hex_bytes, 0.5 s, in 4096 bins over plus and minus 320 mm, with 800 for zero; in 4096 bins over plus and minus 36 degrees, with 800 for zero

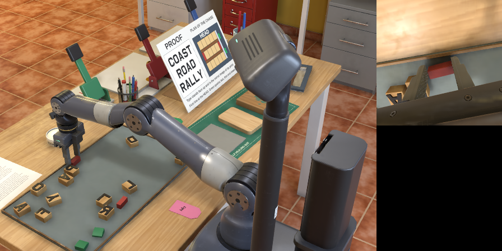R -403 1155 1471, -1 100 0, 46 0 89, 41. Base. Camera 1189, 0 57 82, 100 0 0

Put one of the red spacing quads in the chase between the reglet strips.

7BE8506F17FC7F9871AEA800800800
